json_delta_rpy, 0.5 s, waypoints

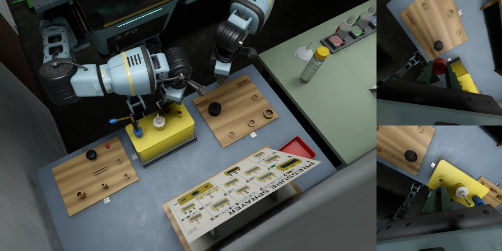R 468 -12 293, -2 1 -100, 68 -73 -2, 11. L 460 164 292, 0 0 -100, 73 -68 0, 31. Base. Camera 895 -215 1141, -35 20 -92, 49 87 0

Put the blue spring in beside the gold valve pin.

{"right": {"position": {"x": 11.3, "y": 4.7, "z": -3.8}, "rotation": {"roll": 0.3, "pitch": -0.7, "yaw": 1.4}, "grip": 0.08}, "left": {"position": {"x": -0.5, "y": -0.3, "z": 0.4}, "grip": 0.21}}
